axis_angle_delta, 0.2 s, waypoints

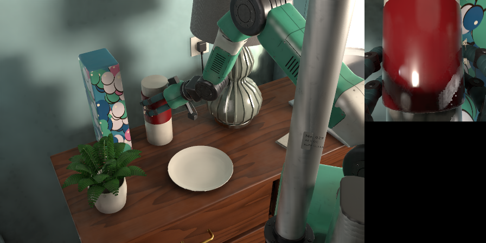R 420 602 156, 29 80 -53, -94 34 0, 84, tips 19 -52 148, 18 48 147, -18 47 148, -18 -51 147. Camera -549 175 854, 76 27 -60, 30 -95 -4

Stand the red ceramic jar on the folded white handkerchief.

position: 0.0 0.0 1.5; rotation: 0.94 -0.34 -0.01 0.2; gripper: 6.9; thumb: 0.0 2.4 -0.1; index: 0.0 -4.0 -0.7; middle: 0.0 -3.8 -0.7; ring: 0.0 4.3 -0.7
